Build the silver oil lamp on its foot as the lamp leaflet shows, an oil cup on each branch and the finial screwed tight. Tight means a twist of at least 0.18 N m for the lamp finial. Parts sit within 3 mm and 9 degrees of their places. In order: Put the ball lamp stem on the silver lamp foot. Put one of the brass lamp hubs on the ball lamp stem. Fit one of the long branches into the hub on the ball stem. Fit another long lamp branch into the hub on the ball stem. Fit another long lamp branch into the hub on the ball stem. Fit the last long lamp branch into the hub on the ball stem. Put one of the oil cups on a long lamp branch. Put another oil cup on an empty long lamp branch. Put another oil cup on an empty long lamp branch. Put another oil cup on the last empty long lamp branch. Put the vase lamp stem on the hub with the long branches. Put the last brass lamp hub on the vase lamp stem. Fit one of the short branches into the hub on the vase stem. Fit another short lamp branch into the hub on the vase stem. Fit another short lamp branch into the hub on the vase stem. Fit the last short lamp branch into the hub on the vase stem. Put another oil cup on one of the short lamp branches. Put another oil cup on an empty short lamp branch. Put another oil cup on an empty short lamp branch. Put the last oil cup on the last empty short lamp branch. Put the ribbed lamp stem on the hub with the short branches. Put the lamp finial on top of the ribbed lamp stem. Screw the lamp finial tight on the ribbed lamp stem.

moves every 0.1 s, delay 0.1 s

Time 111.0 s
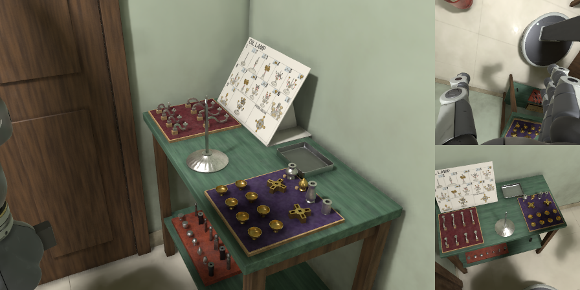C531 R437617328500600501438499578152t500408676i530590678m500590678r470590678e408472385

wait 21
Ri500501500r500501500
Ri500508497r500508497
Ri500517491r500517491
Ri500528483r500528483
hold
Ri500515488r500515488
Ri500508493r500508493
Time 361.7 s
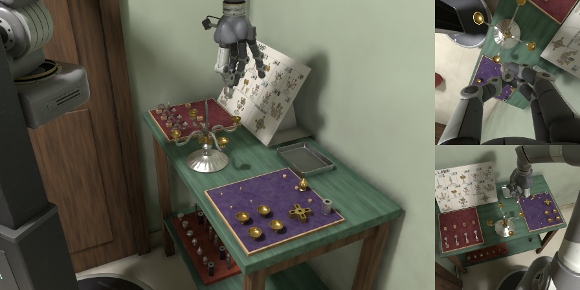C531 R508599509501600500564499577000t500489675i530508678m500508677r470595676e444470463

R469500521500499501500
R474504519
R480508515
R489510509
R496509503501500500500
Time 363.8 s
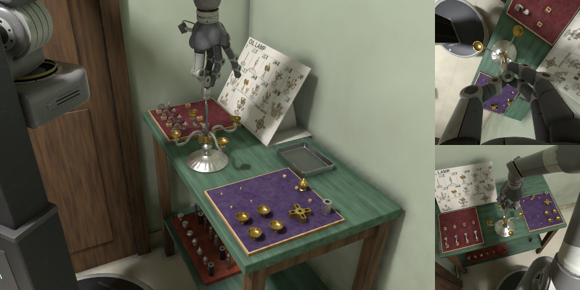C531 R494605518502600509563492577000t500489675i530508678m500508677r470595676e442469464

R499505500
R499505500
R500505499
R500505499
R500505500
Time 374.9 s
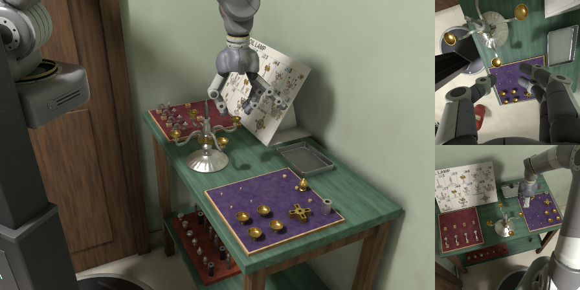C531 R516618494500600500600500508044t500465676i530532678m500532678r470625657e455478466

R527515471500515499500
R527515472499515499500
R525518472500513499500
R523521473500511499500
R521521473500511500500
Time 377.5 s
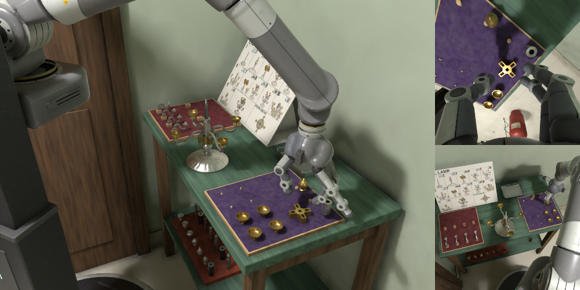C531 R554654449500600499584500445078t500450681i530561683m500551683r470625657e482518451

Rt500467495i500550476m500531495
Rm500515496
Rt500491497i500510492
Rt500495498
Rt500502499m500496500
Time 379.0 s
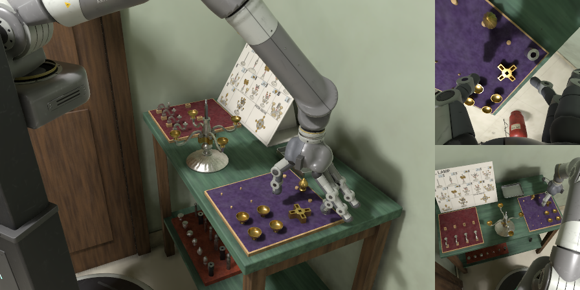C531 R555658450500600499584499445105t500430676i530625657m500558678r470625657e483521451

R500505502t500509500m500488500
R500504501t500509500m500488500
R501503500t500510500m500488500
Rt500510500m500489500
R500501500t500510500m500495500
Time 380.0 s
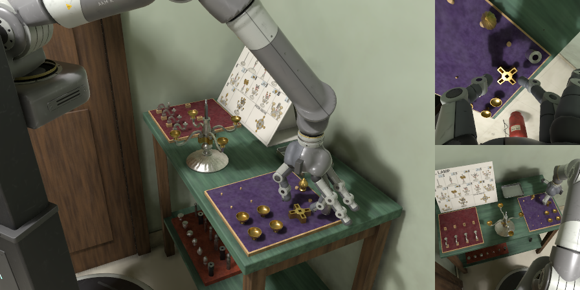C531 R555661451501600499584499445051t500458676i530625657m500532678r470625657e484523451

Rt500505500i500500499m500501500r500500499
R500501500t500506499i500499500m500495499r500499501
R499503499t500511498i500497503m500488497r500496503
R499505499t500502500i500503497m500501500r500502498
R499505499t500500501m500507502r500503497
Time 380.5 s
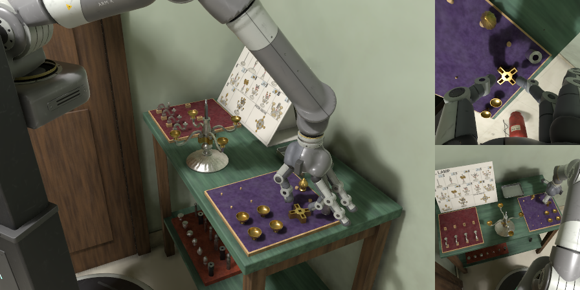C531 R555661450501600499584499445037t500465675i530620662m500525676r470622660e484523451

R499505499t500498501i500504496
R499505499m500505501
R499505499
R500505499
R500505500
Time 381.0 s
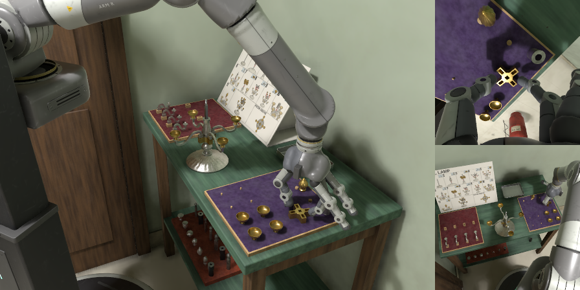C531 R554664450500600499584499445044t500465676i530624657m500532678r470624657e484525451

R500505500
R500506501
R500506501500501500500
R499504501
R500502500
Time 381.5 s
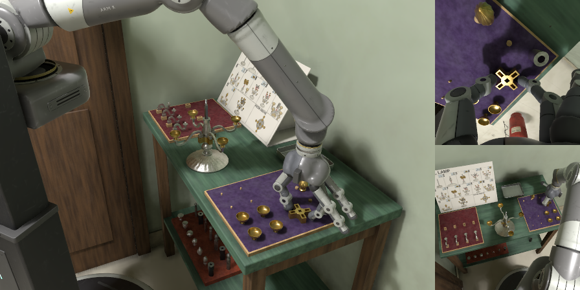C531 R555667450500600500583499445044t500465676i530624657m500533678r470624657e485528451

hold
hold
Rt500502500m500498500
Rt500510500m500490500
Rt500512500m500488500
Rt500512500m500488500
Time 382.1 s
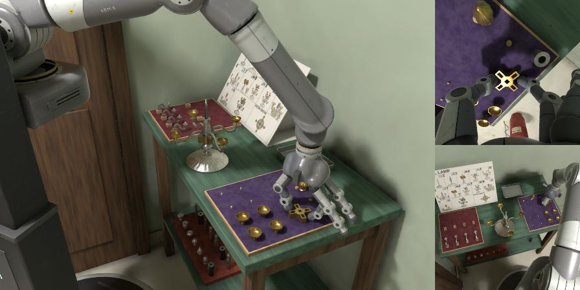C531 R555668450501600499583499445038t500468676i530624657m500530678r470624657e485528451

Rt500502499m500497499
Rt500504498i500495504m500492496r500495504
Rt500505497i500493506m500489495r500493506
Rt500505498i500492506m500492497r500492506
Rt500507498i500492506m500491497r500492506
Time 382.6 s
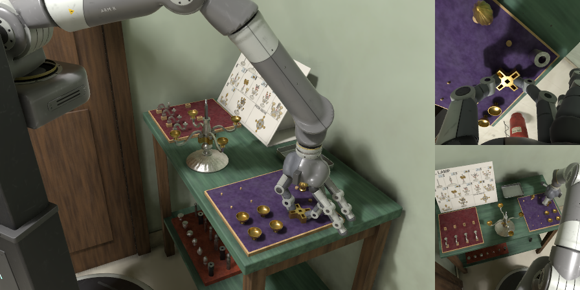C531 R555668450500600499583499445024t500475676i530621660m500521677r470621660e485529451

Ri500492506r500492506
Ri500492505r500492505
Ri500492505r500492505
R499498500i500492505r500492505
R499497500i500492505r500492505
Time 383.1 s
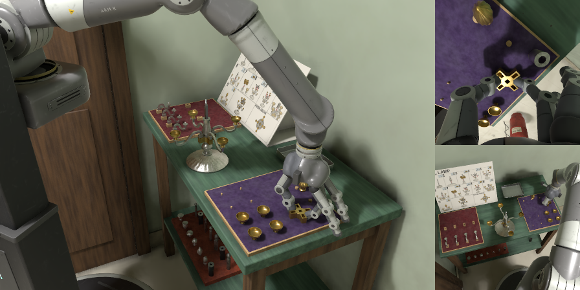C531 R555668450501600499583499445023t500475675i530607669m500521677r470607670e485528451

R499496500i500492504r500492504
R499495499i500491504r500492504
R500494499
R499493500
R499490501t500507498m500489497r500498501
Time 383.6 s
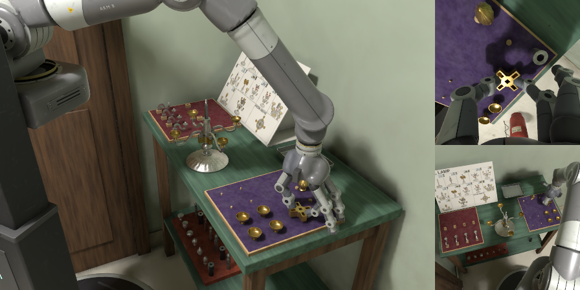C531 R554666450501600499583499445023t500475675i530596675m500521677r470597675e485527451

R500484501t500509497m500486496
R500475502t500511497m500484495
R497469503500499500500t500512496m500482493
R492468508t500514495m500480492
R486471515500498501500t500514495m500478491e488472504
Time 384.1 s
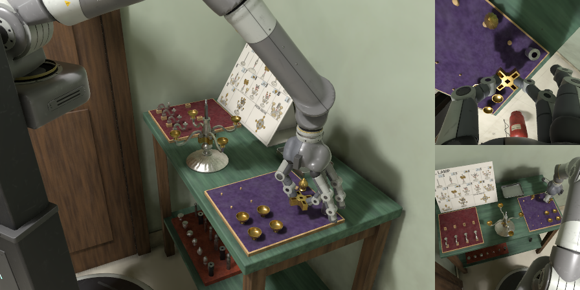C531 R554656451501600499584499445022t500476675i530595676m500521678r470595676e482518452

R483474519500497501500
R483473521500497501500
R483473520500497501500
R482474519500497500500
R483475518500497500500
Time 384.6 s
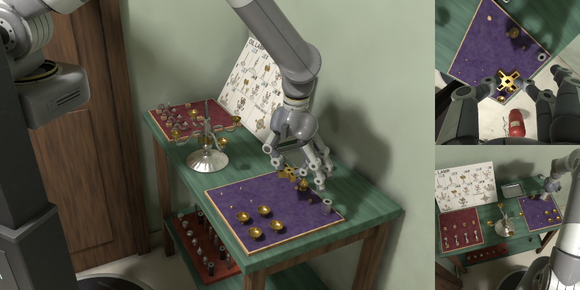C531 R545640460501600499586499449021t500476675i530595676m500521678r470595676e475502456

R484474519500497501500
R483477521500497501500
R482482523500497501500
R480484523500497501500
R479483524500497501500
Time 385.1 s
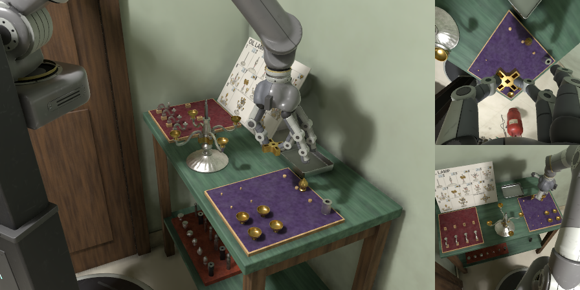C531 R536628471501600499589499454021t500476675i530595676m500521678r470595676e466489462

R479483524500497501500
R479484525500497500500
R480484524500497500500e484484506
R479483523500497501500
R479482522500497501500
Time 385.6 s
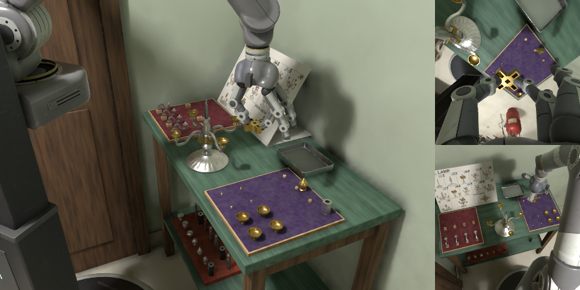C531 R524619485501600499591498460021t500476675i530595676m500521678r470595676e457480467

R478482523500497501500
R478481523500497501500
R478482522500497500500
R478488524500497500500
R477495527500497501500
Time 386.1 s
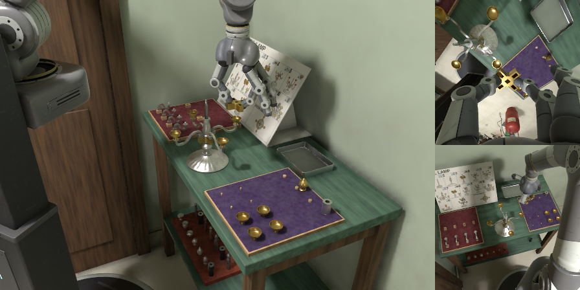C531 R512609497501600499594498465021t500476675i530595676m500521678r470595676e446471472

R477499528500496501500
R477500527500496500500
R476500526501497500500
R476500527501497501500
R479503525500497501500
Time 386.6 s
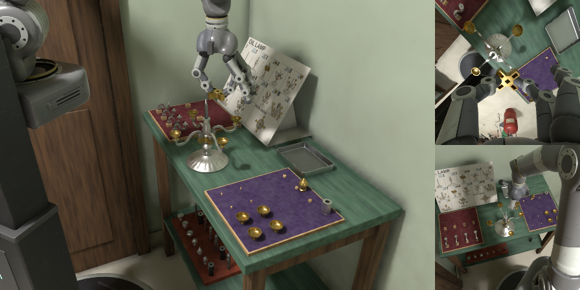C531 R499608512501600499596499471021t500476675i530595676m500521678r470595676e440468478

R484507521
R490510513e504504505
R495511505e507504501
R499507500
hold
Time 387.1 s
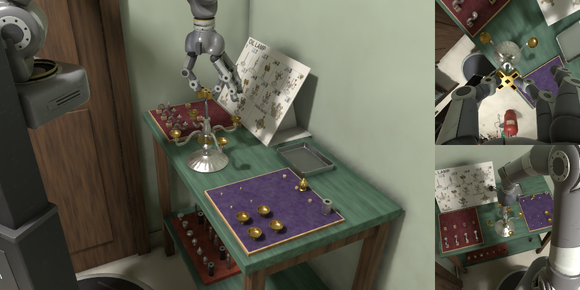C531 R492613521500600499596499473021t500476675i530595676m500521678r470595676e440470482

hold
hold
R500500500
R500501500500501499500
R499502501
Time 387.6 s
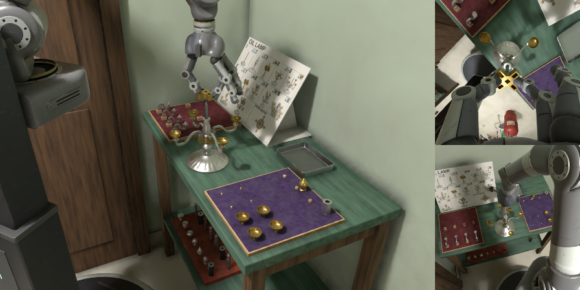C531 R492613521500600499596500473021t500476675i530595676m500521678r470595676e441470482

R499503501500500499500
R500504500500500499500
R500503500
R500503500
R500504500
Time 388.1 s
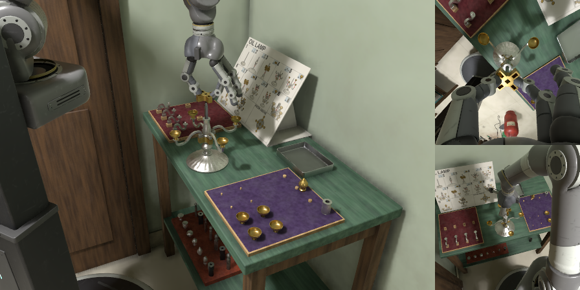C531 R492615522502600499596498472021t500476675i530595676m500521678r470595676e441470483

R500504500
R500504499
R499503499
R499503500
hold
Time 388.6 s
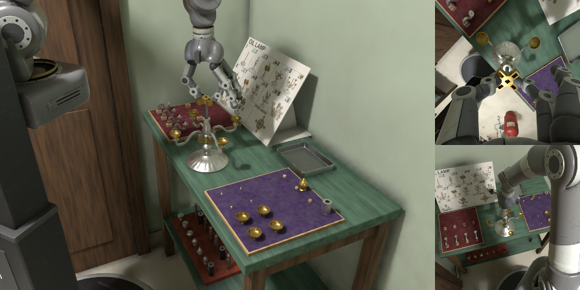C531 R492618521502600499596498473021t500476675i530595676m500521678r470595676e442471483

R500501501
hold
R500500500
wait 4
R500500500
R501501500
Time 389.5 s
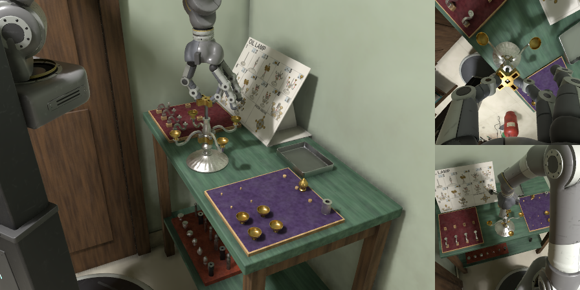C531 R491619522502600499596498473021t500476675i530595676m500521678r470595676e443472484

hold
R501501500
R500501499
R499501499
R499501500
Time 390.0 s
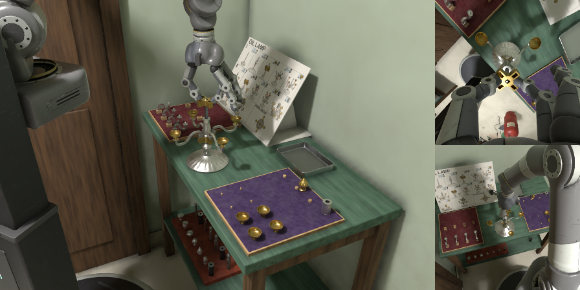C531 R492620522502600499596498473021t500476675i530595676m500521678r470595676e444472484

R500501500
R500501499
hold
R500501499
hold
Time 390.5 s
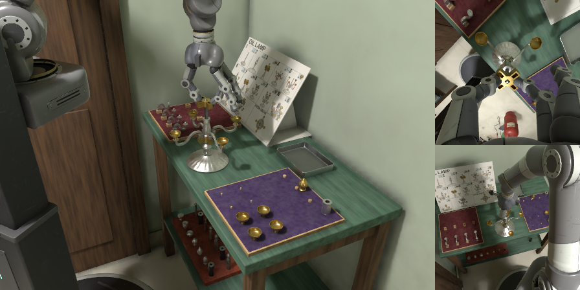C531 R492620522502600499596498473021t500476675i530595676m500520678r470595676e444473484

R499501500
R499501500
R499501499
R500501500
R500501500
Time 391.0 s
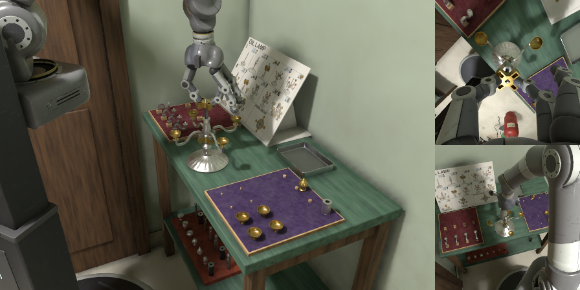C531 R491621522502600499596498473021t500476675i530595676m500520678r470595676e444473485

hold
hold
hold
R500501500
R500503500
R500504500
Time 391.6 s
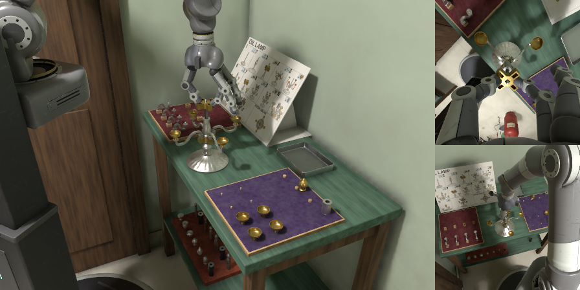C531 R491622522502600499596498473021t500476675i530595676m500520678r470595676e445473485

R500504500
R500503500
R500503500
R500504500
R500504500
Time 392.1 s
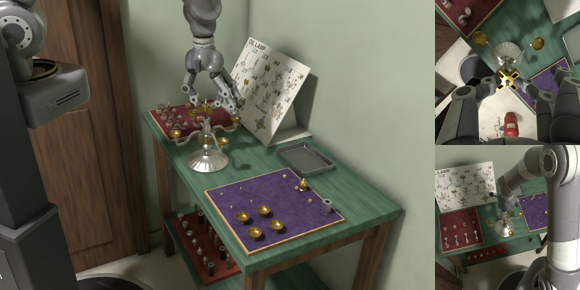C531 R492624522502600499596498473021t500476675i530595676m500520678r470595676e446474486

R500504500
R500504500
R500504500
R500503500
R500503500
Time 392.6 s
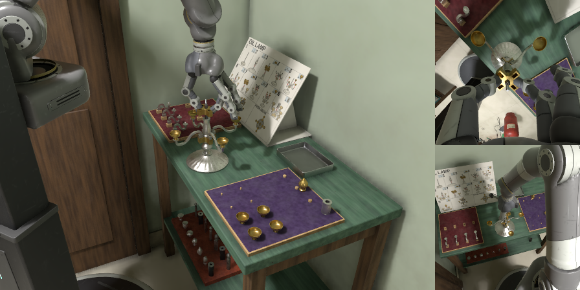C531 R492627522502600499596498473021t500476675i530595676m500520678r470595676e448476487

R500504500
R500504500
R500504500
R500503500
R500502500
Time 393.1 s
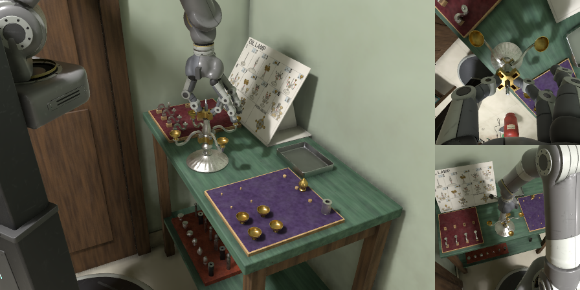C531 R492630522502600499596498473020t500476675i530595676m500520678r470595676e449477488

R500501500
R500502499
hold
R500501500
R500501500
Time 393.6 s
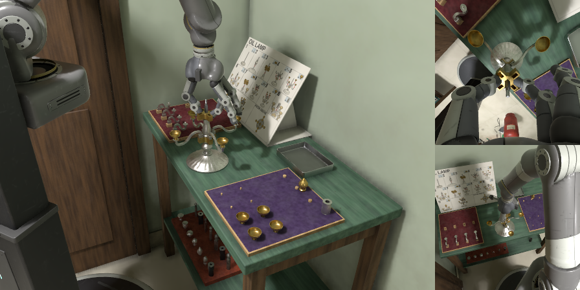C531 R492631522502600499596498473020t500476675i530595676m500520677r470595676e450478488

hold
R500500500
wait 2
R500500500t500512496m500481492
Rt500506498m500491497
Rt500499500m500501500
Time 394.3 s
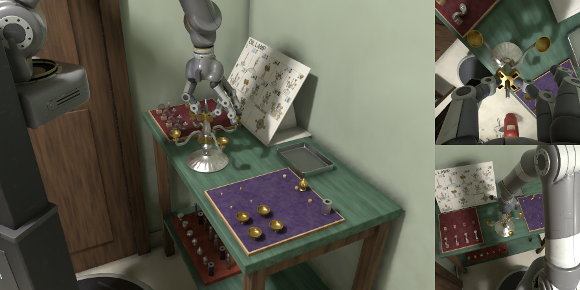C531 R492631522502600499596498473021t500476675i530595676m500520677r470595676e450478489

Rt500498500m500502500
Rt500497500m500503500
Rt500496500m500503500
Rt500493500i500511495m500508500r500511494
Rt500493500i500516491r500517491
Rt500496500i500520488r500517490
Ri500518488r500516489
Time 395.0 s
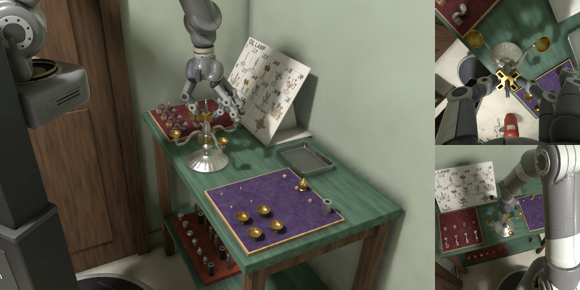C531 R492631522502600499596498473039t500468676i530607670m500530678r470608670e450478489

Ri500513490r500513490
Ri500508494r500510492
hold
hold
R500491500
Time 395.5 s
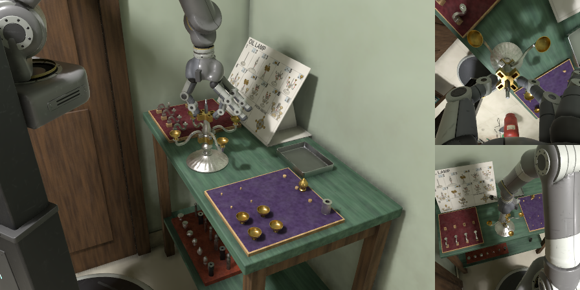C531 R492631522502600499596498473040t500467676i530625657m500531678r470624658e450478489

R500480501r500501499
R498468501500501500500i500500499
R495462503500503500500
R491465512500505501500i500502498
R487473521499508502500
